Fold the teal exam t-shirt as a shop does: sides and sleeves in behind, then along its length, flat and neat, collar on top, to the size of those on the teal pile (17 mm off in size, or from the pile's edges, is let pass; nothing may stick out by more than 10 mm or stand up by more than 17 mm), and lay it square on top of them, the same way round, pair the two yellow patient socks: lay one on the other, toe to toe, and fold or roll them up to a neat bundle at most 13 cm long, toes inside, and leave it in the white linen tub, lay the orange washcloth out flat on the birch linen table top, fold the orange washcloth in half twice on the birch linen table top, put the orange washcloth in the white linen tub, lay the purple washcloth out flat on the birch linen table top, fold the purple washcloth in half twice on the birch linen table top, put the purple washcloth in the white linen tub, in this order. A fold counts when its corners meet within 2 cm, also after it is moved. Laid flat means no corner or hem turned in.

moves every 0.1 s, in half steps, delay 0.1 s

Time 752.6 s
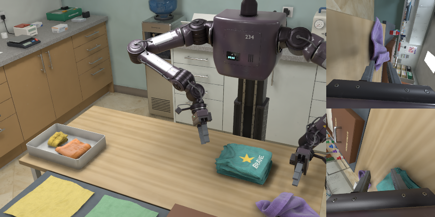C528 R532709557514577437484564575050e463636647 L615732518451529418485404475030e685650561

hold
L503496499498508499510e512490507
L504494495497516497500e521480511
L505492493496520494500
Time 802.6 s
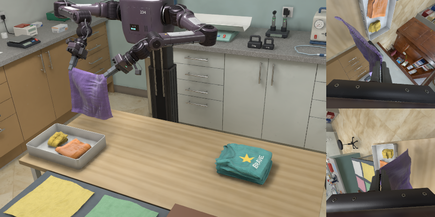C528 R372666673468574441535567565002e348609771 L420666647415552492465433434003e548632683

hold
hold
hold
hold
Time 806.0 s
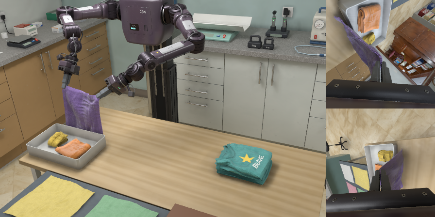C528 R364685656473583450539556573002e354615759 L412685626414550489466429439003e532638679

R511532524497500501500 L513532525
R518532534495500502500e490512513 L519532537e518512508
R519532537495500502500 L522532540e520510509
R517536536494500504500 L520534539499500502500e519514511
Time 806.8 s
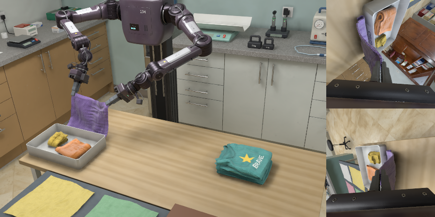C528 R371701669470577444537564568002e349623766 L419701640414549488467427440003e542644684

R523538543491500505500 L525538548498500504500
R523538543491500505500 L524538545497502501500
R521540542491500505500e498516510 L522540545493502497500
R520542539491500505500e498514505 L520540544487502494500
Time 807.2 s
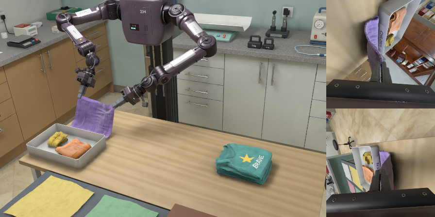C528 R376710678467572439534569563002e347628770 L425710650413548487467426442003e549647688

R520540539491500505500e501512503 L523540543484502493500
R521540542491498505500 L523540543482504492500
R523540543491498505500 L521540542482504492500
R522540540491500505500 L521540542484504491500
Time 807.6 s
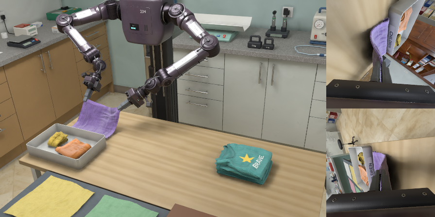C528 R380718685465568435532574560002e347630772 L429718658415551484463422450003e552649691

R521538537492500503500 L522538540484502491500
R521536537492500503500 L520536539484504491500
R519534537492500503500 L519534537485504494500
R516532533492500503500 L518532534487504494500
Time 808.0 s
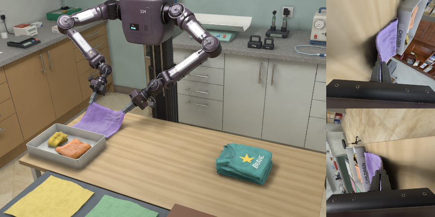C528 R385728695463562431529578555002e350630766 L434728667419554479455419462003e555651694

R514528528492500503500e523520468 L517530531491502496500
R516526524494500504500e507550503 L514526528493502497500e497506501
R512524527495500502500e502574525 L513522525493504497500
R508522527492500503500e509578524 L511520524491504496500
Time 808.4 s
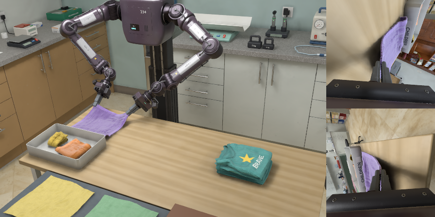C528 R389735700461559429528581552002e354635761 L438735673420555477452418469003e556653696

R510520528492500503500e520574515 L512522527491504496500
R512516523492500503500e522562510 L511518524493504497500
R512514518492500503500e522550505 L513516521493504497500
R510514517494500504500e519542506 L512514518493504497500
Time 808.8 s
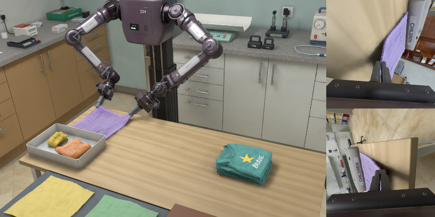C528 R391739706460554426526584548002e357650765 L440739678421556476449418475003e556654697

R508510517e516534507 L508510517493504497500
R506508516495500502500e515528506 L505510518495506496500
R505506513495500502500e514524504 L506508516495504496500
R506504511e510520507 L506506511495504498500
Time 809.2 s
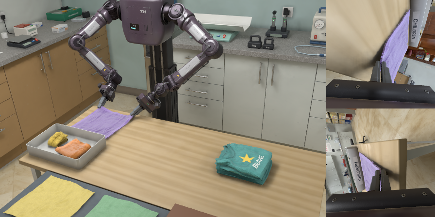C528 R392742709460551424524586545002e361658766 L442742682421557477446418481003e556655697

R504502511497500501500e508516508 L504504511
L502500505498502499500
hold
hold
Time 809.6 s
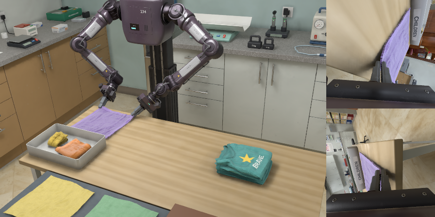C528 R393743710459550424524586544002e363661767 L443743683422557477445418484003e557655698

hold
R501498503
hold
L499498502
R499500502
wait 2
R499494502499500502521 L497494503500500500521
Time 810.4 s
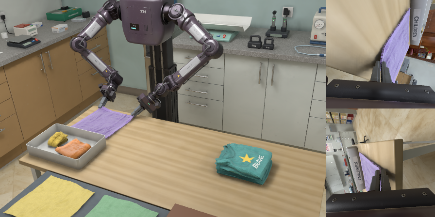C528 R393743710459550424524586544002e363661767 L443743683422557477445418484003e557655698

R498488499e493500512 L495490502
R499488497500500500500e488500519 L494488499
R498490499e489500515 L494490499
R498492499e494500508
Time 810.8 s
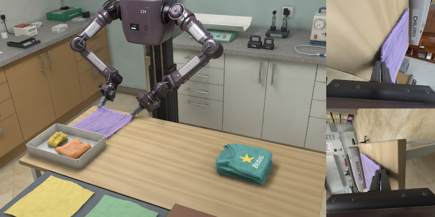C528 R393741709459550424523586544002e362661769 L442741683422557477445418483006e556655697

hold
hold
hold
R504500506 L503498503
R506500511e501510512 L505498504
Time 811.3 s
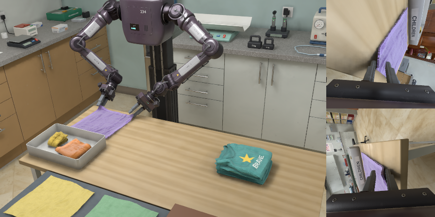C528 R392740709459550424523587544023e361661770 L441741683422558477445418483024e556655697

R507498514e501514518 L508498506
R507498514e499514522 L510498507
R510498513e498522539 L511498505
R507498514e497530557 L513498506
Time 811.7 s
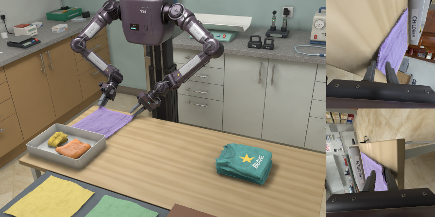C528 R394741711459550424523586544023e361664773 L443740683422558477445418483024e558654698

R505498518e500526555 L515498506
R505498518e503520543 L516498507
R507498518e503516534 L519498506
R509498519501500498500e502512529 L521498507499500497500
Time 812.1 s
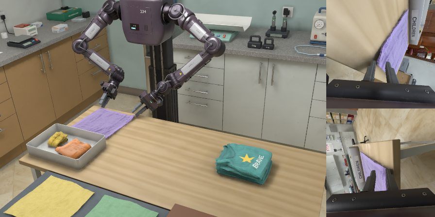C528 R395740714459550424523586544023e361670784 L446740684422557477445418483024e560652699

R510494522503502497500e499508528 L523494508500500496500
R510494522506500496500e498504525 L527494508502500495500
R506492520506500496500e492498523 L523492508502500495500
R502490516506500496500e490492524 L517488505501498494500
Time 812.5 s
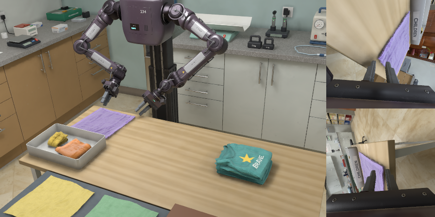C528 R397740718460553425525585547023e362672790 L452740685423560477443420483024e563649700

R499490513511498494500e480482531 L510486502502494490500
R494486508517496492500e470470535 L505486502506490485500
R491482505517494490500 L502482501507490484500
R488480501517494492500 L498480499507490484500
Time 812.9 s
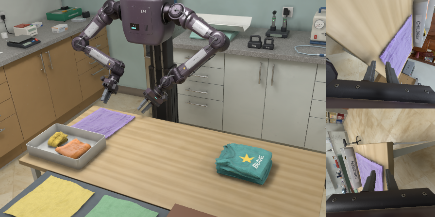C528 R397738721463560429528580553023e358668797 L454737686428565476438424480024e565646700

R487478501517494492500 L497478497507490484500
R487474499515494491500 L497476497505490485500
R486474498514496493500 L495474498505492485500
R485474495511496494500 L495474498506492487500
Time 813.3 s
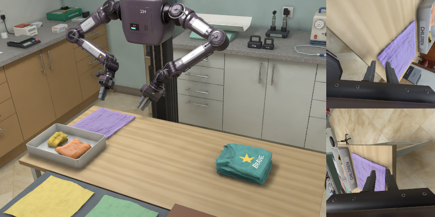C528 R394733720471572437531570565023e350657804 L454732685440575474431434470024e564644698

R486478496511496494500 L493478495505492489500
R488482497511496494500 L493482497504494491500
R491490500 L495488498
R498498504503498499500
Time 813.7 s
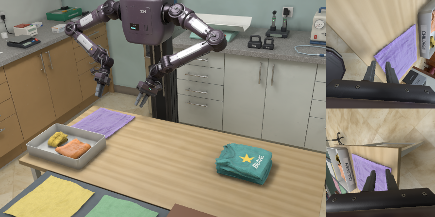C528 R390727718475578443532563571023e347651812 L452728684448581474427442464024e561643695

L501498503
hold
hold
hold
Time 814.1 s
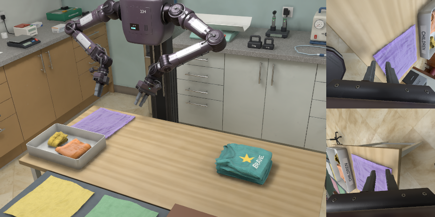C528 R390727719476579443532562572023e347651813 L452727684449582474427442463024e561643695

hold
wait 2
R503500503
hold
hold
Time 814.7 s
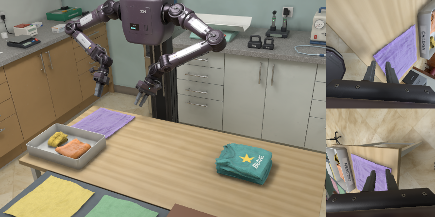C528 R390727719476579443532562572023e347651813 L452727684448582474427442463024e561643695

hold
B504499499
B513496498
B522492496
L495502496501500498500 B524491496
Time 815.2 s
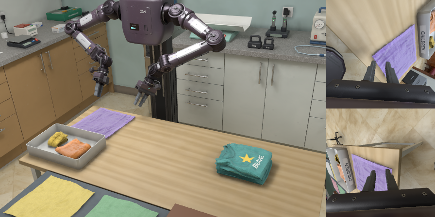C528 R389727718475579443532562572023e346651811 L451727683448581474427442464024e559643693

B518493497
hold
hold
hold
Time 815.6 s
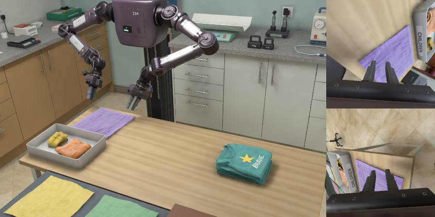C528 R380728711476579444533561572023e340651807 L441728675449582475426443464024e551643686

hold
hold
hold
hold
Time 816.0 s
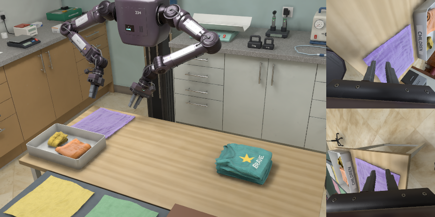C528 R383727713475579443532562572023e340651807 L444727678448582474427442464024e552643687

hold
hold
hold
R501496492502502496513 L496496494504496500513
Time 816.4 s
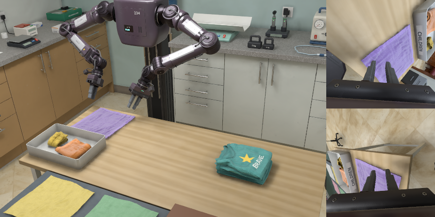C528 R382727713475579444532562572023e340651807 L443727677449582475426443464024e552643687

R496494483504506491500 L489492484510490498500
R491492481507510490500 L486490481511486496500
R491492481507512490500 L488490482513484495500
R491492481507512488500 L488490482516482494500
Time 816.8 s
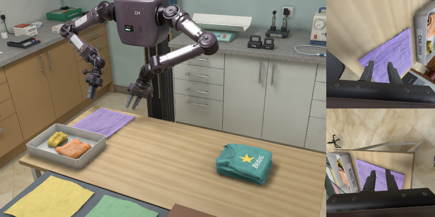C528 R381726710477581447539558572026e341654806 L441726674451584476428446456037e549644685

R492490479508512486500 L485490478515482496500
R492492474508514486500 L484492478516482494500
R490494472508514486500 L484494478518480495500
R490494472509514484500 L481494474519478495500
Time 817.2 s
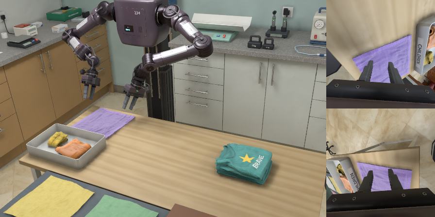C528 R379724704481586453551550570036e345661799 L438724669458589480433455441037e541645681

R490496472512516483500 L481496474520478494500
R491496470512516483500 L480496476520478494500
R491496470510516482500e506498446 L478496475520476494500
R490498467510516482500e497484446 L478498475521476492500
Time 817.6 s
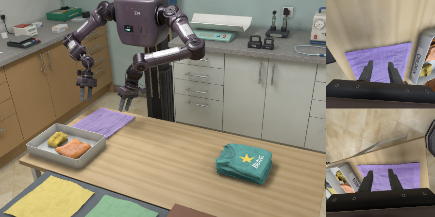C528 R377724697487592462565537567036e348665789 L434723663465593488443468424037e532646677

R490498467510516482500e497478446 L478498475520476494500
R492498468510518482500e498478449 L475498476518474495500
R492500468508518486500e499478452 L475500476516474494500
R490502467507518490500e503478453 L476502474511472494500
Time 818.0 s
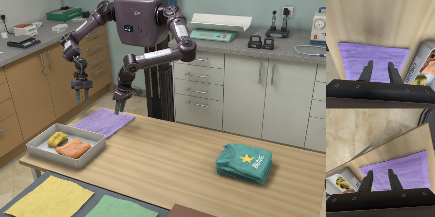C528 R374724690496595470577522560036e347661778 L428724657471596496458484411037e520647674

R488506467506518492500e505478454 L476506474506472496500
R488510468505518493500e507480455 L476510474504474495500
R489512469505518493500e508482456 L476512474504474495500
R491514470505516493500e512482457 L476514474503474497500
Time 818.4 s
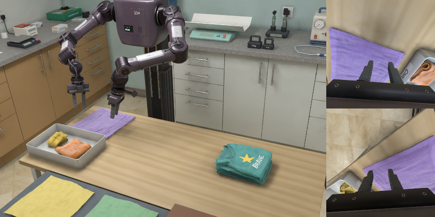C528 R372725682499597476586514549036e348656768 L423725651476597497477492403037e510648673

R490516472504516495500e518490460 L477516477503474497500
R492518473504516495500e521498461 L481518479504476495500
R492520474504516495500 L482520481504476495500
R492518474504516495500 L482520481503478497500
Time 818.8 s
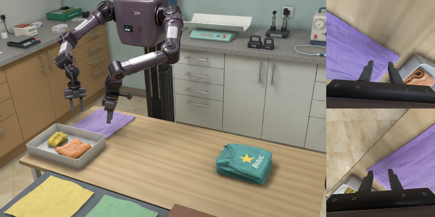C528 R369729675500598480592508538036e350654761 L417729645480598497496496400037e500649673

R493518477504514495500 L482518481503480497500
R494518480504512495500 L483518484503480497500
R495518482504512495500 L486518487503482497500
R496516483502510496500 L488516488501484498500
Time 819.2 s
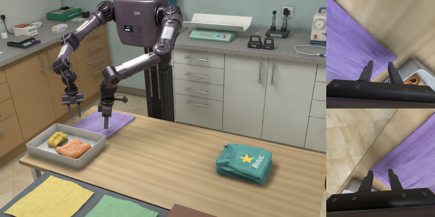C528 R367734669502599483596503528036e355654754 L413734641483598497513499401037e490649675

R497512486501508498500 L490512489501488498500
R499506493 L495506496501494498500
R502500501500502500500 L499500502500498500500
hold
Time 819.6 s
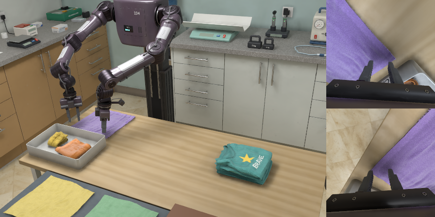C528 R366737666503599485598500522036e359654750 L410737638485599497522500402037e482649678

hold
R501498503
hold
hold
hold
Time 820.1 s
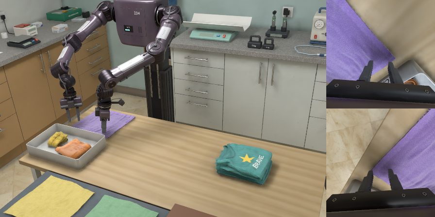C528 R366737666503599485598500522036e359654750 L410737638485599497522500402037e483649678

L505496504
R501496503
L505496504
hold
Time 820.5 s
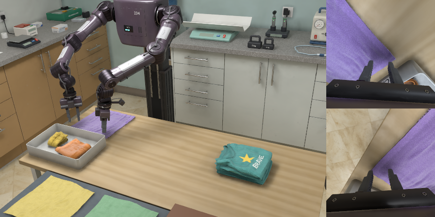C528 R366737666503599485598500522036e359654750 L410737639485599497522500402037e483649678

L503498503
hold
R503500499 L502502501
R503504493 L504506495
R503508488502500501500 L504510491
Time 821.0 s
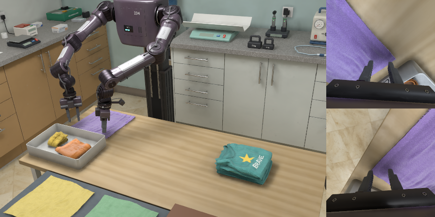C528 R366737666503599485598500522036e359654749 L410737638485599497522500402037e483649678

R504512486503500499500 L502512490501500498500
R504516491 L503514493
R502518496502500501500 L503516497
R502516501 L505516502
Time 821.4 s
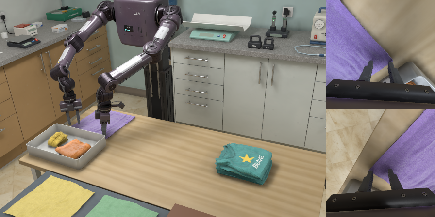C528 R366740662504599486598499522036e363653745 L410740636486599497522500402037e478649679

R502512501 L505514504
R501510503 L502508505
L502502505
hold
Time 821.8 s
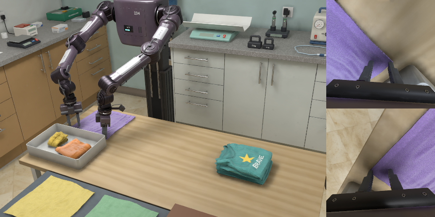C528 R366744662503599487598500522036e366654743 L411744635486599497522500402037e476650681

hold
hold
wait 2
L507496505
hold
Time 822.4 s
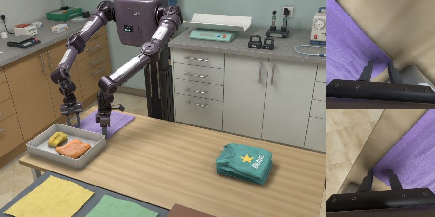C528 R366744662503599487598500522036e366654743 L411744635486599497522500402037e476650681

hold
hold
hold
R503500503 L502498505
R503502503 L502500505
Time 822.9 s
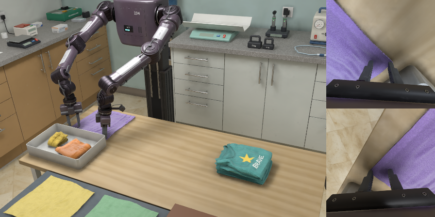C528 R366744662503599487598500522036e366654743 L411744635486599497522500402037e476650681

R503504503 L502502505
R503504503 L504504506
R503504503
R503504503
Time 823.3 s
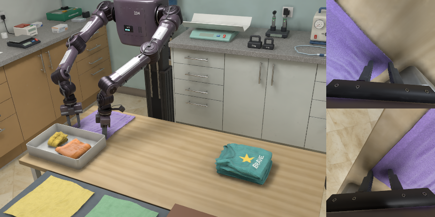C528 R366745662503599487598500522036e367654743 L411745636486599497522500402037e475650681

R503504503
L503502503
hold
hold
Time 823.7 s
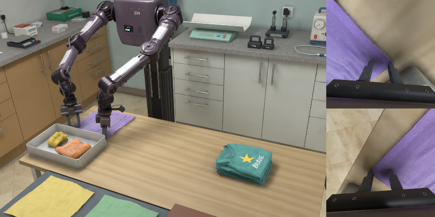C528 R366745662503599487598500522036e367654742 L411745636486599497522500402037e475650682

hold
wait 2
R503506503500500500495 L502502505498498499495
R507504505 L503502508
R508504506 L502502510500500500500
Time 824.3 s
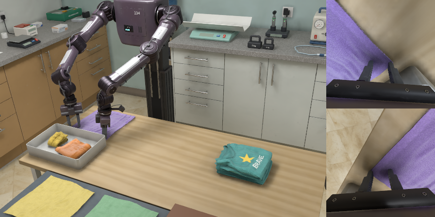C528 R366745662503599487598500522036e367654742 L410745636486599496522499403037e474650682

R508504506500500500495 L501504512
R508504506500500500495 L501504512
R508506506500500500495 L501502512500500500495
R508504506500500500495 L503502512
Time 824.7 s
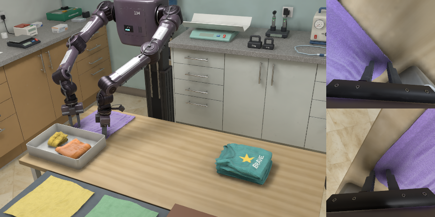C528 R368745662503599487598500522024e367655743 L410745637486599496522500402027e475650682

R510504507501500498495 L504504511500500500495
R510506507501500498495 L504504511
R510506507500500500495 L501504512500500500495
R508504506500500500495
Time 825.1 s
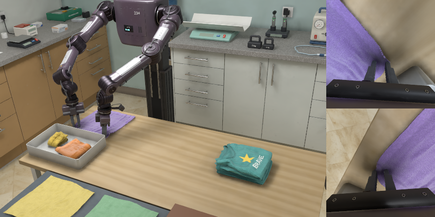C528 R369745662503599487598500522014e367655743 L410745638486599496522499402017e477651681

R505506504500500500495 L503504508502500501495
hold
R502504505500500500497 L505504504500500500497
hold
